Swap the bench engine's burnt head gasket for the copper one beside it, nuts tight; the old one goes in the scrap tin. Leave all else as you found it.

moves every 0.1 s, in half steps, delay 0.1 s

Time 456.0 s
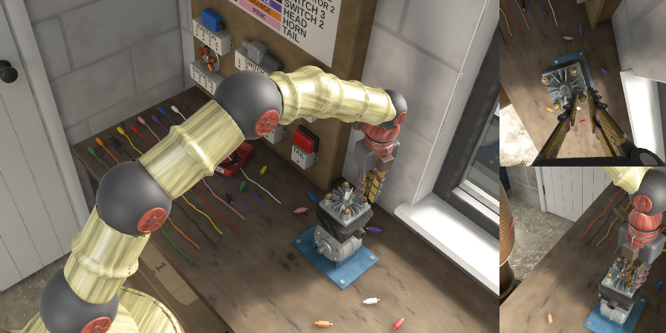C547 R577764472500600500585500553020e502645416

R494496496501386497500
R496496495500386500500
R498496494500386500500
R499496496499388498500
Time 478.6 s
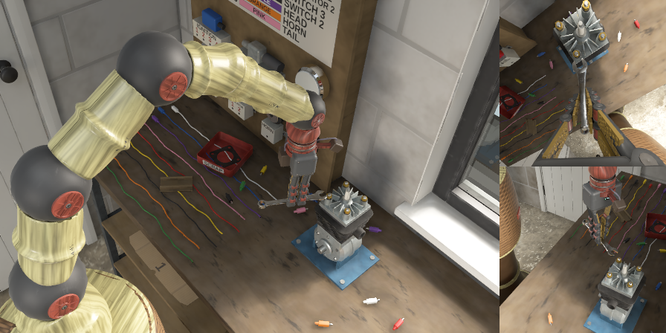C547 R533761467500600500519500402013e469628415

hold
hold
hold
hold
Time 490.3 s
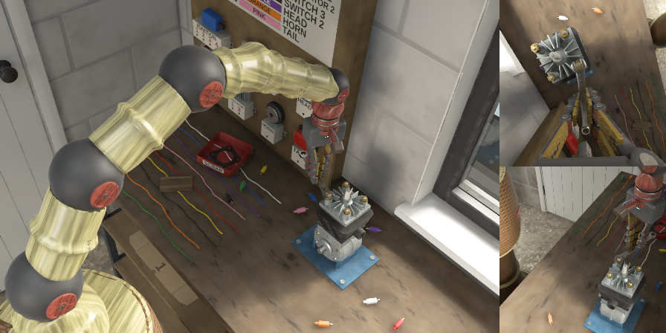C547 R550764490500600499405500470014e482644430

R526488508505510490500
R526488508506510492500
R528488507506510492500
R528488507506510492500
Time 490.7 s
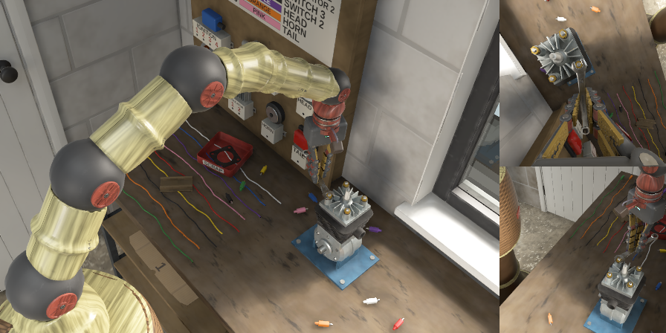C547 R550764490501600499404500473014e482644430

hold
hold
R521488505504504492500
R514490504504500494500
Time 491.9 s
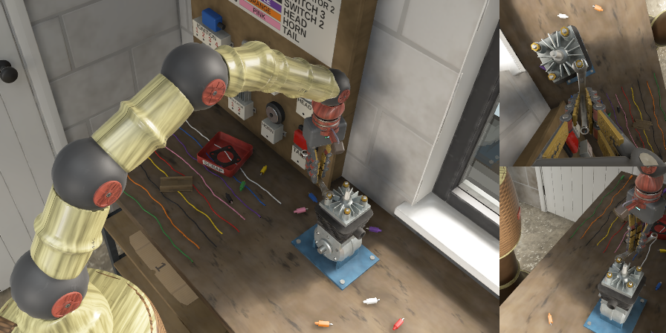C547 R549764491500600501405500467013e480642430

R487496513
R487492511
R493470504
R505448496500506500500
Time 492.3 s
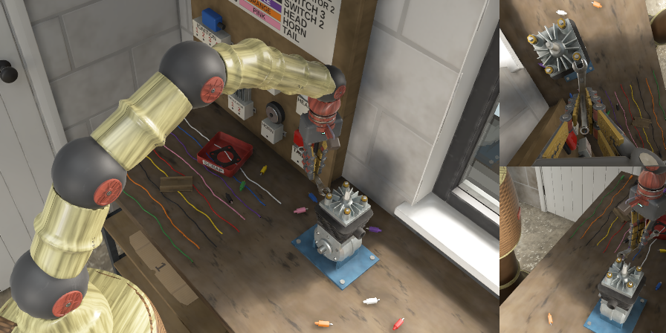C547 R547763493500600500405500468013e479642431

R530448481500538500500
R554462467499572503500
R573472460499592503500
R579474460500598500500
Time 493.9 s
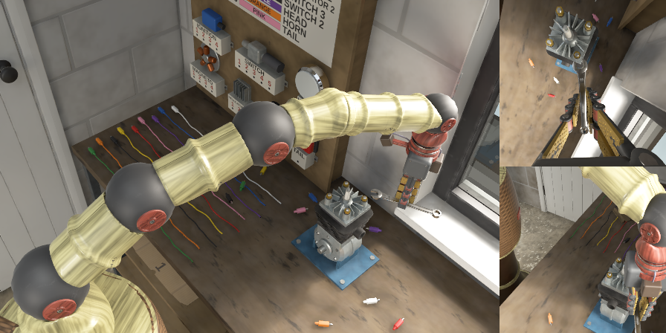C547 R600761464499600500541500591013e508664419

R497516499
hold
R497496497
hold
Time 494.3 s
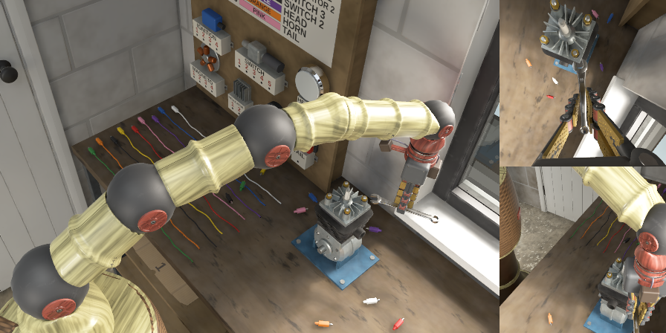C547 R600764465499600500541500591013e509665419

hold
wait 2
R493494498
R489494499499500498500
R485494499
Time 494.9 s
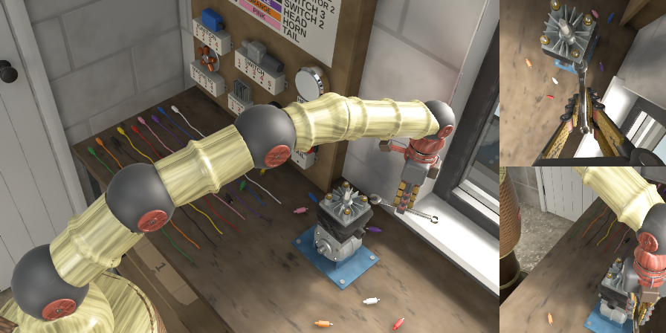C547 R599764464499600500541500591013e509665419

R485494499499498498500
R487492500
R485496499
R485496499
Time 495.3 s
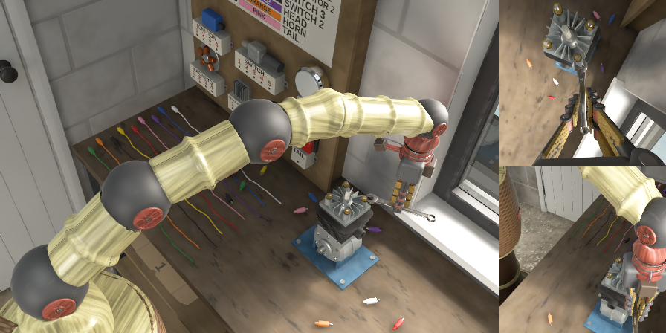C547 R597763465501600500540500591013e506662420

R487494498
R487496498
R489498499
R491496499
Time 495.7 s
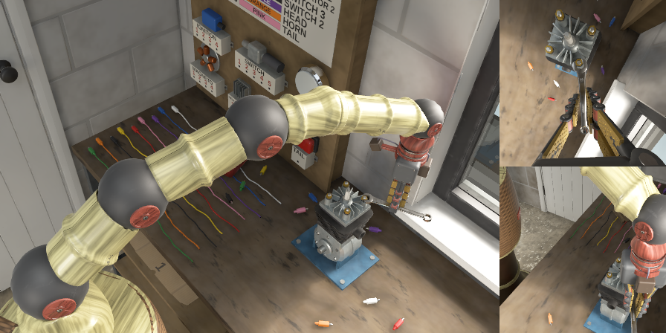C547 R595764465501600500541500591013e505660420

hold
hold
hold
R492494488500518500500
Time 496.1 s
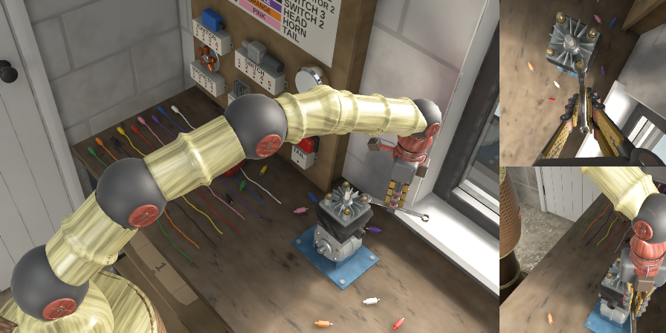C547 R594764465501600500541500591013e505660420

R486496477500536500500
R483496474500542500500
R480496473499542503500
R478496474499542503500
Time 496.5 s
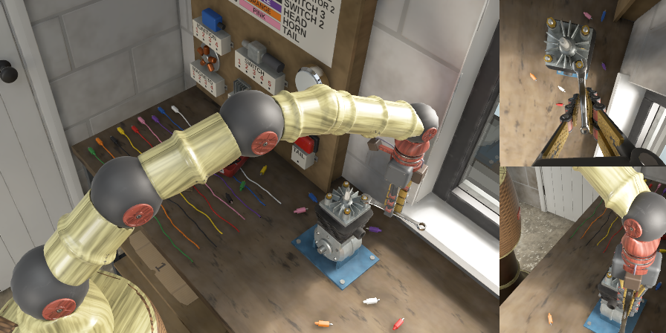C547 R592764461501600500562499579013e503656418

R474498475499544503500
R473498476498544505500
R471498478498542505500
R468498479498542505500
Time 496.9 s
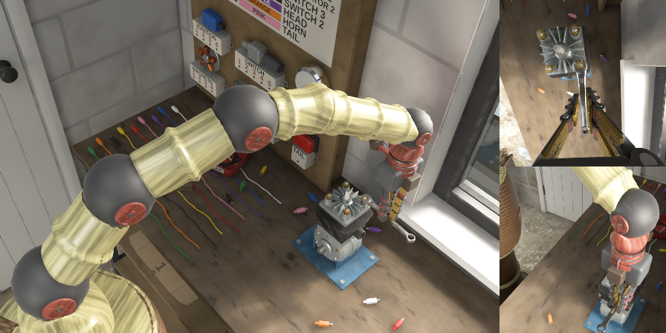C547 R588764458501600499583499555013e500652415

R466498480499544504500
R464498483499544504500
R463500485498544507500
R462500488498544507500
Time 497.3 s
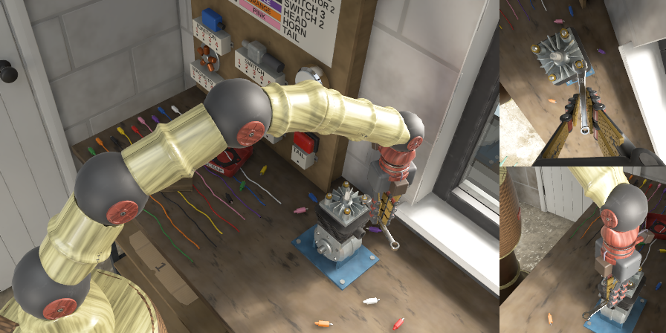C547 R583764455501600499596499527013e497647414

R461500490500544506500
R458500493500544506500
R456500496500544506500
R458500500501544508500
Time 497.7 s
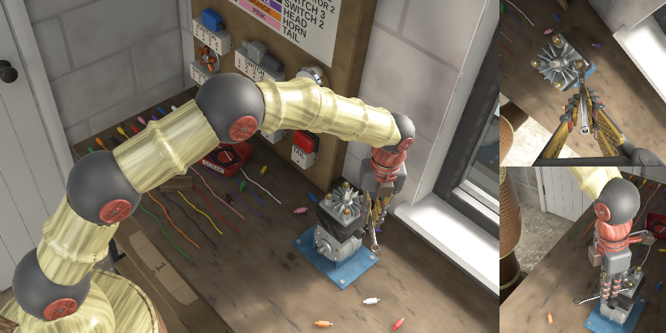C547 R578764454501600500600499495013e494644413

R458498502501542508500
R466498501501528508500
hold
hold
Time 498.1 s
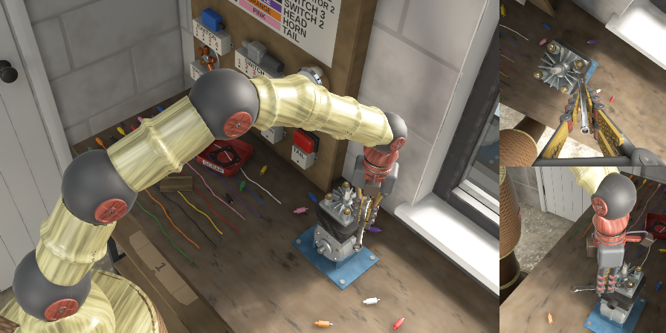C547 R574764455500600500596500473013e491642413

R485498499499502504500
R489498498499498503500
R492496496501496502500
R497496497501496502500
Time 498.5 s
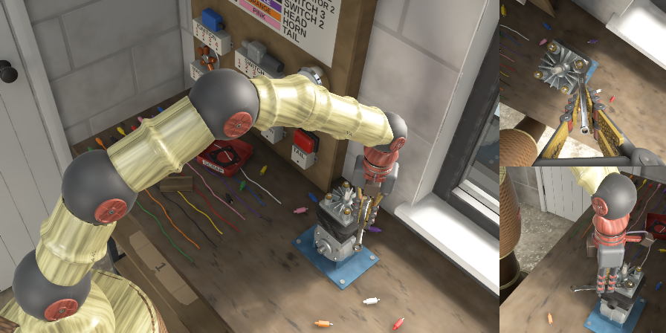C547 R574764455500600500597500474013e491642413

R499494496500494500500
R501494496500492500500
R504496494500490500500
R504498492500490500500
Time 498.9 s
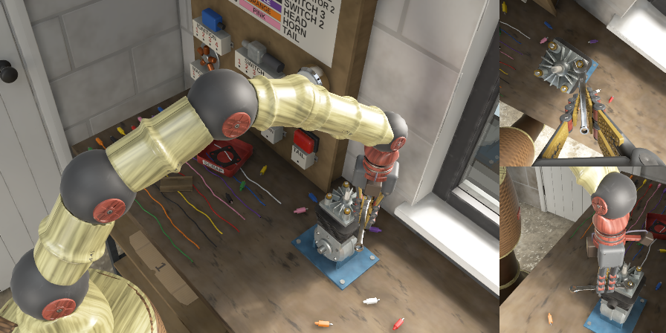C547 R574763454500600500597500477013e492642413

R501496489500496500500
R497496486500502500500
R498496482
R502496480500498500500
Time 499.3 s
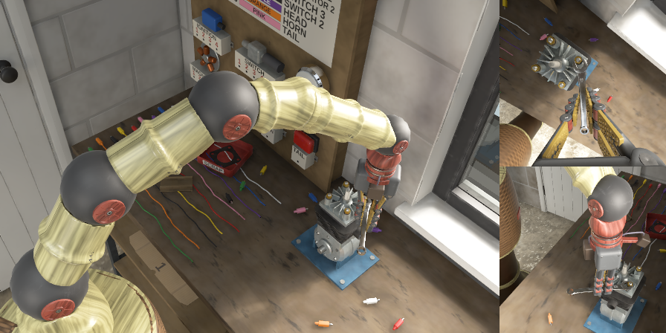C547 R575764452500600499598500479013e493642412

R509494484500488500500
R518494490499476498500
R533496497499456498500
R546496505500438500500
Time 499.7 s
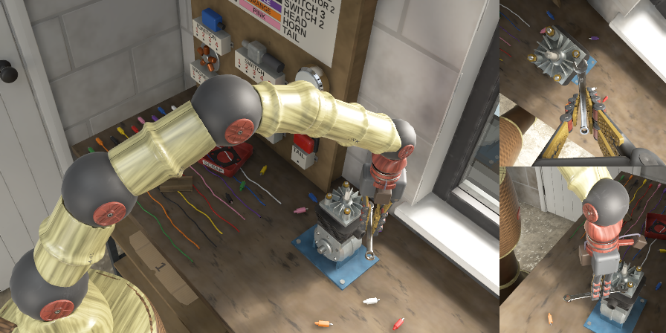C547 R578763449500600499600500493013e494643410

R552498516500426500500
R555496525501420497500
R546494531501422497500
R536494532501430497500
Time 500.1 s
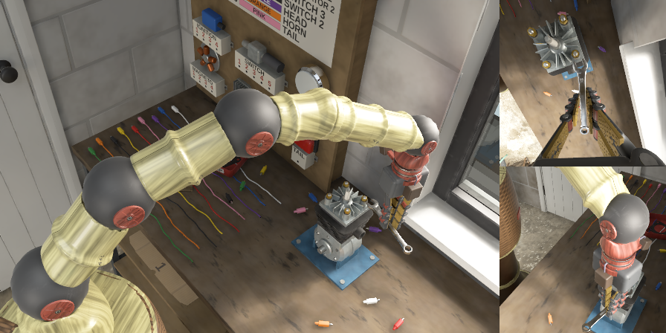C547 R591764453500600499588501547013e501651413

R522494528501448497500
R510496518501468497500
R504494507501484497500
hold
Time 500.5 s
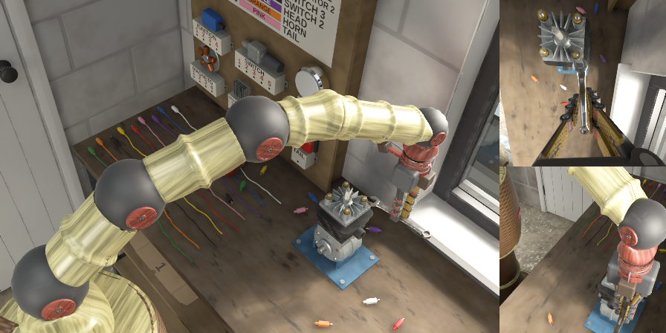C547 R596764458501600499567500574013e505658416

hold
hold
hold
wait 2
R494496500
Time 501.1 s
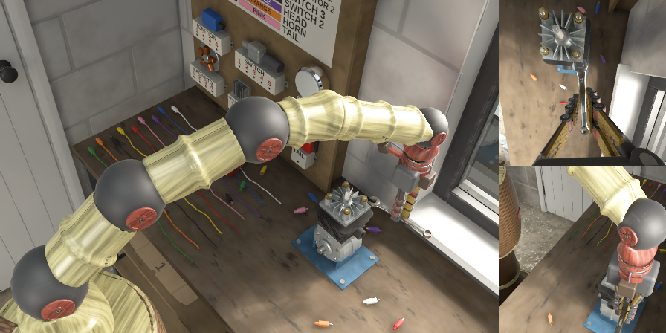C547 R596763458501600500567500575013e505658416

R490496501501500502500
R488496502
R488494502
R486494503
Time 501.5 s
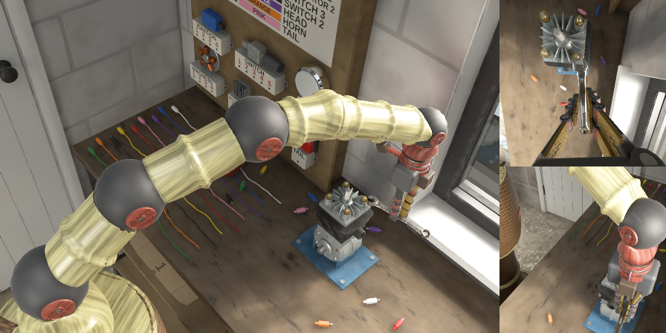C547 R595764459500600500567500575013e505658416

R486496503
R484498503
R488498502
R490496501
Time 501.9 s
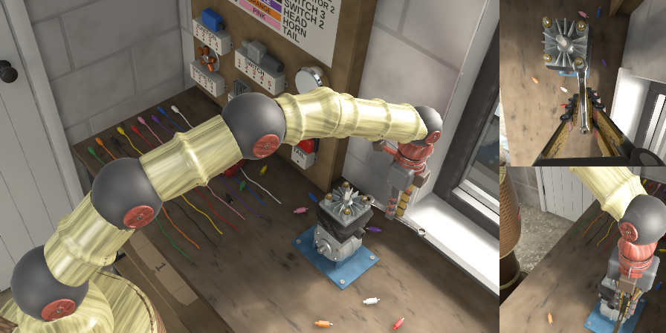C547 R592764460500600500567500575013e504656417

R492494501
R494494500
hold
hold
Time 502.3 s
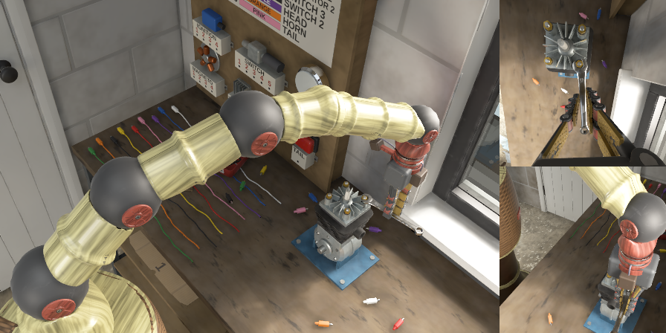C547 R591764460500600500567500575013e503656417

R488496489498516501500
R479498482498532501500
R473498477499538503500
R465500472496544506500
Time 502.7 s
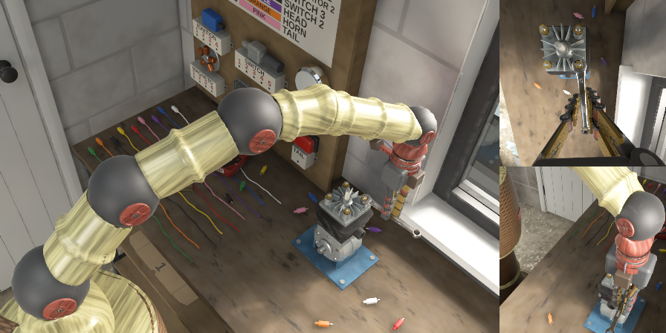C547 R590764459501600500575499566014e502654416

R461502473496546508500
R457502474496546508500
R454504478496544508500
R454504482497544510500
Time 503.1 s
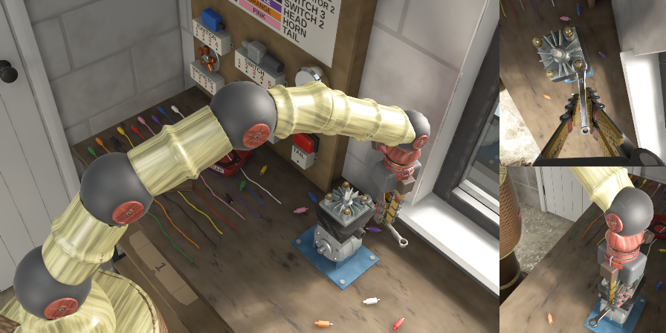C547 R586764456501600500592499540014e499649414

R452504485497544510500
R451504487497544510500
R450504490498544511500
R451504494499540511500
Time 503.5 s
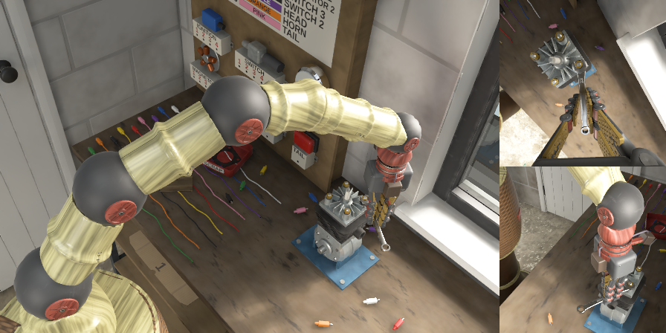C547 R580764454500600500599500511014e495645413

R460504495499526509500
hold
R472502497499506511500
hold
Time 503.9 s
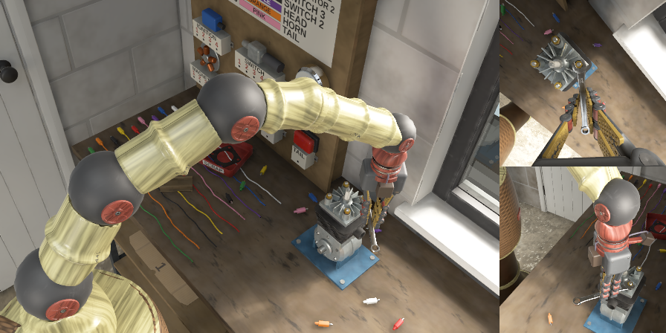C547 R578764454500600500600500498014e493643413

hold
R470504498499510509500
R466504499499514509500
R466504499499516509500
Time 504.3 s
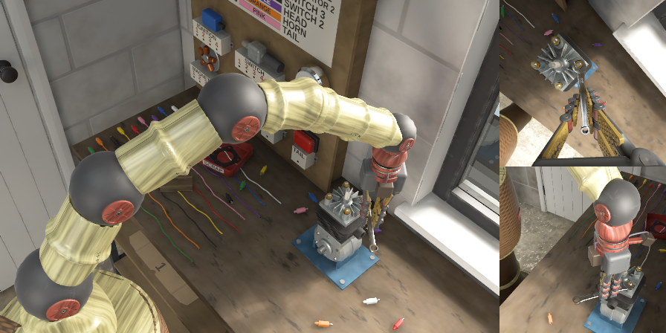C547 R578764454499600500600501495014e493643413

R466504499499516509500
R466504499499514509500
R465504502501514510500
R465504502501516510500
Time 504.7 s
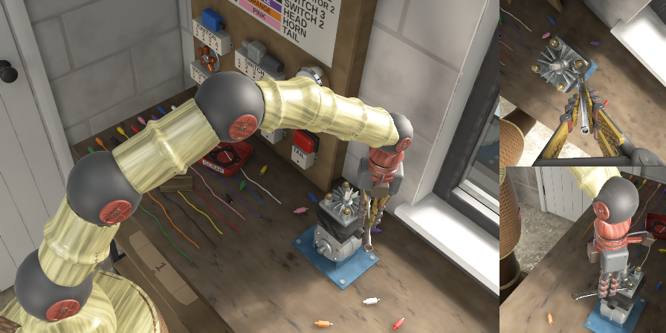C547 R576764454500600500599500488014e492643413

R465502502501516510500
R465502504501516510500
R465502504501516510500
R463502504501516508500
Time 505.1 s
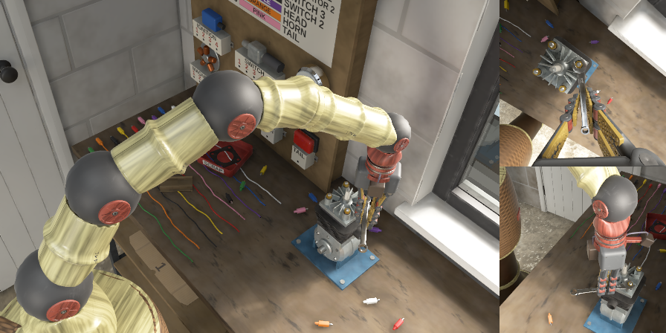C547 R575764454499600500598501479014e492642413

R466502505501514508500
R468502505501510510500
hold
hold
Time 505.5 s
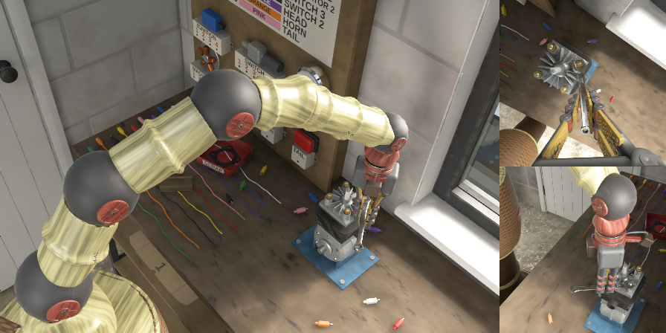C547 R574764454499600500596501473014e491641413

R475502502501502508500
R482500502500500506500
R487498500499498504500
R493496498501494502500
R497496499500494500500
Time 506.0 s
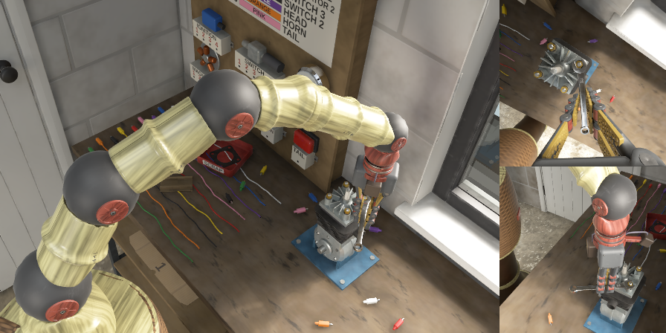C547 R574764454499600500597501474013e491642413

R501494497500492500500
R504494494500490500500
R506496492501488502500
R502498487501494502500
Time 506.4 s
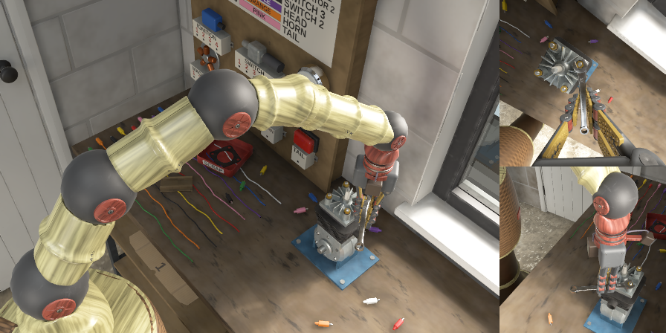C547 R574763454500600499598500479013e492643413

R499498484500500500500
R500496481
R502490480
R504472488500498500500
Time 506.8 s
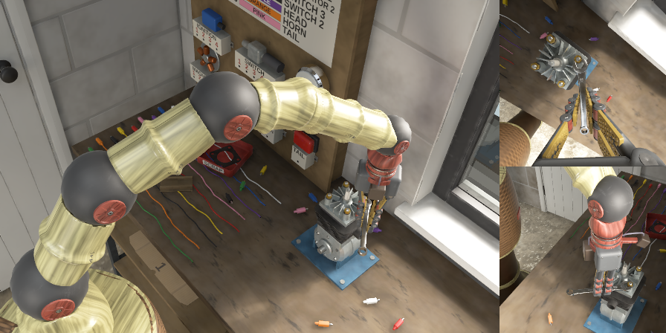C547 R575763451499600499598500481013e493642411

R508454497500492500500
R514460504502460499500
R518478504502426499500
R523492505500406500500
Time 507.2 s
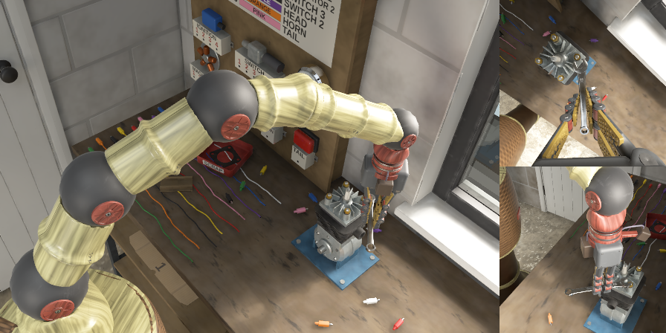C547 R577757450500600499600500494013e492641410

R527494505499400498500
R525498506501400497500
R523496507501406497500
R516506503499430498500
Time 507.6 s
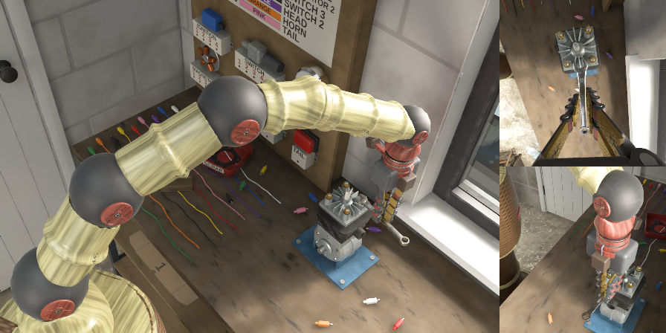C547 R584757452500600499578501562013e496644411

R509516501500458500500
R502528499502480499500
R499528498
R495518498
